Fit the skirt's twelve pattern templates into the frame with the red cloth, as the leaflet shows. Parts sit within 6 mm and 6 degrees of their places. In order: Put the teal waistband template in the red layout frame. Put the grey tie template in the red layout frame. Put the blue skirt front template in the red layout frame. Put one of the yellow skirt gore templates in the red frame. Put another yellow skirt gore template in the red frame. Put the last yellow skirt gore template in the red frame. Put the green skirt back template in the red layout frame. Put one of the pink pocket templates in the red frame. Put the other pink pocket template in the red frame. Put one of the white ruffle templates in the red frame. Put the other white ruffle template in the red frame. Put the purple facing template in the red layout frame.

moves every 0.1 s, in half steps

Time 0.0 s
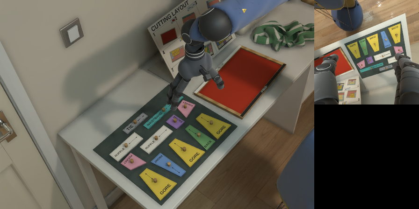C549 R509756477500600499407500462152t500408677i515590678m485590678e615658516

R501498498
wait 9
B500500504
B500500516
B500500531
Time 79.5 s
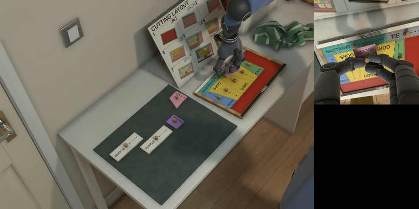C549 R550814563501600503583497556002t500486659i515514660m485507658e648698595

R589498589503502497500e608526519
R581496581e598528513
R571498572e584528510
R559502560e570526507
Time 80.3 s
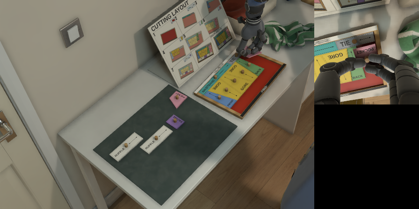C549 R575816590502600503583497555002t500486659i515514660m485507658e680708599

R506504502
R502500501
hold
hold
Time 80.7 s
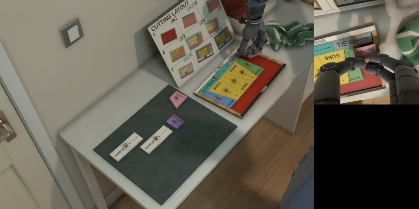C549 R576818590502600504583496555002t500486659i515514660m485507658e680709599

hold
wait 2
R497498497
R495498496
hold
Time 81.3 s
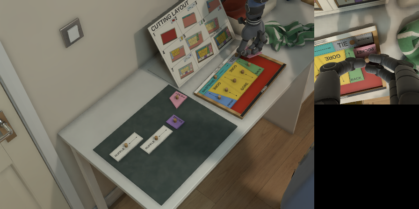C549 R576818590502600504583496555002t500486659i515514660m485507658e679709600

hold
R501496496
R501498496
R501510498
R501522498502502501500
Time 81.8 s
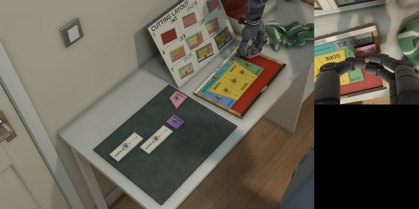C549 R576819590502600504583496555002t500486659i515514660m485507658e679709600

R501524498t500505498i500492496
R501520498
R499510497
R498504499
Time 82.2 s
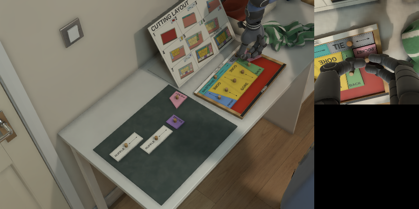C549 R576823590502600505584496554002t500486659i515514660m485507658e678712601

R500500500
R500500500
R500502500
hold
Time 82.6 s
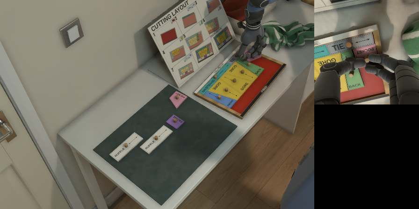C549 R576824591502600505584496554001t500486659i515514660m485507658e678712601

R499500497
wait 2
Rt500503498i500494497
R501500498t500501499i500498499
Rt500499500i500501500m500501500
Rt500498500i500502500m500502500
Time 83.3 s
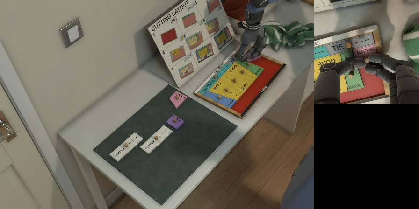C549 R576825591502600505584496554003t500486659i515515660m485507658e678713601

R500492496t500496500i500504500m500504500e501494498
R500484496t500495500i500505500m500505500
R499474497t500495500i500505500m500510501
R499468497i500502500
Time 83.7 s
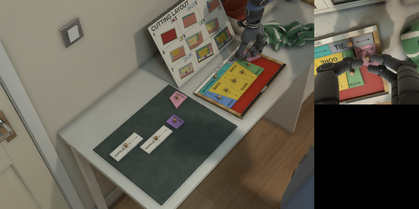C549 R575821591502600505584496554015t500480659i515520660m485515659e678711601

R485466488m500506502
R469470475500502500500m500503501
R438480455501506498500e431472496
R412488439500508500500e397468491
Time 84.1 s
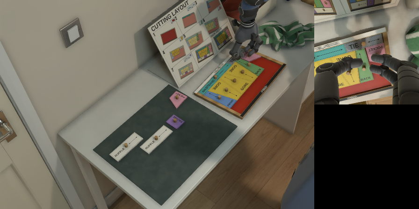C549 R566817584503600505585495552018t500479659i515520660m485519660e671706599

R391494427500510500500e378472490
R385494420499512502500e373480487
R383496418499512502500e372486482
R383496418499512502500e372490478
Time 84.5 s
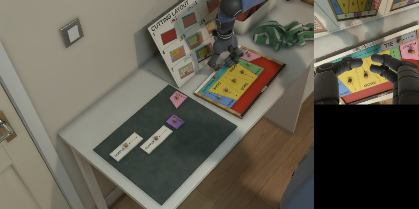C549 R541816567503600505590495544018t500479659i515520660m485519660e642699595

R381496417499510502500e372494471
R381498419499510502500e376500466
R384498422499512502500e380504461
R388496424499512502500e384504457
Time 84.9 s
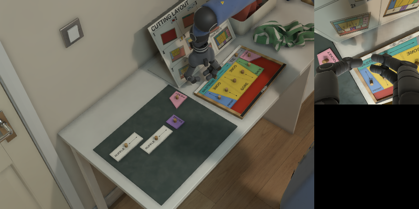C549 R516816550504600504593495536018t500479659i515520660m485519660e614698587

R395498427499510502500e396508459
R407500433499508504500e410512460
R424504446499506504500
R439508458499506502500
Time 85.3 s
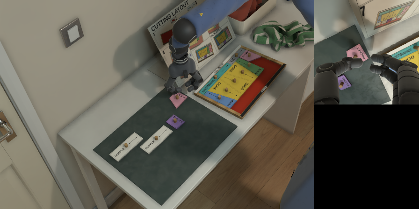C549 R497817537504600503595496531018t500479659i515520660m485519660e593699577

R454512468
R470514478499502502500
R485510488
R494506493
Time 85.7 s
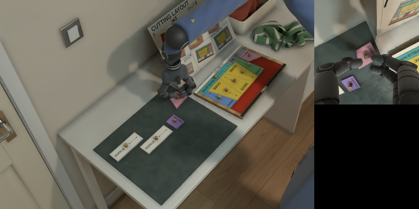C549 R491820533503600502595496530018t500479659i515520660m485519660e586702574

hold
hold
R501498498
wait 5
R501498496
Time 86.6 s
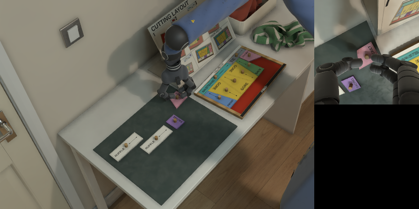C549 R491821533503600502595497530018t500479659i515520660m485519660e586702574

hold
R501498498
hold
R501504498t500506500i500495500m500495500
R501514496
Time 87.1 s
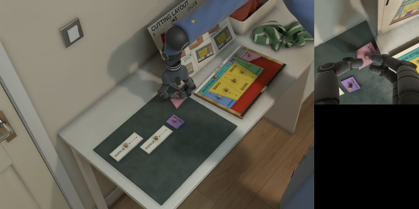C549 R491822533503600502595497530013t500482659i515518660m485517660e586702574

R500520496i500495500m500495500
R499520497t500503500i500494500m500495500
R501514498t500503500i500495500m500495500
Rt500499500i500499500m500495500
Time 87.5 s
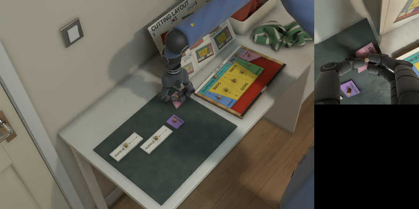C549 R491826533503600502595497530005t500485659i515513661m485511660e584705575

Ri500500499m500495500
Rt500502498i500497498m500500499
Rt500505498i500495498m500500499
Rt500506497i500494498m500499498
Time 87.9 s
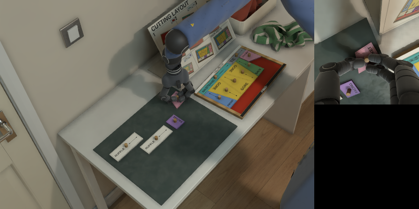C549 R491826533503600502595497530003t500485659i515513660m485509659e584705575

R499492497
R499484497t500506497i500493497m500498499
R501472498
R503462499
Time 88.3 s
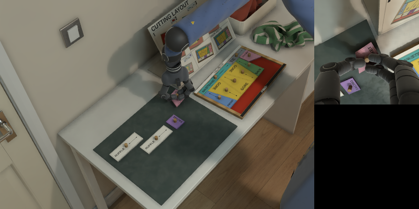C549 R491822533503600502595497530002t500486659i515513661m485507658e585703574

R515458506502508501500e521462491
R537460516500518500500e541448494
R568466530500532500500e569464521
R596480547499548502500e595496555
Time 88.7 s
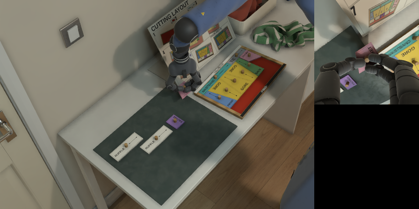C549 R502815538503600503599497512002t500486659i515513661m485507658e595695575

R617492559499558502500e615514571
R624498561498562499500e622520569
R625498560498562499500e626500547
R626498558499562497500e630490534
